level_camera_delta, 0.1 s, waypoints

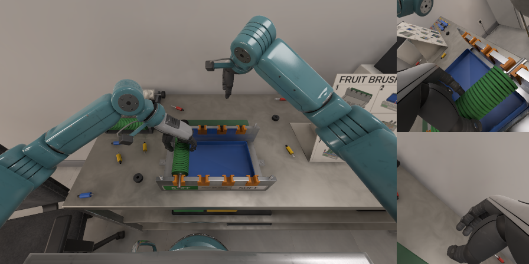R 99 325 441, 0 100 0, 3 0 100, 30, tips 15 24 125, 21 69 126, 4 70 125. L -54 417 262, 0 100 0, -100 0 1, 33, tips 16 -14 124, 15 -80 126, 6 -44 64. Base. Head 0 52. Camera 1358, 0 78 62, 100 0 0

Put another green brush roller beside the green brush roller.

R500501499500500500501t500499500i501500500m500500500 L500499500500500500503t500502500i500498500m500501509 B500500500 E499500
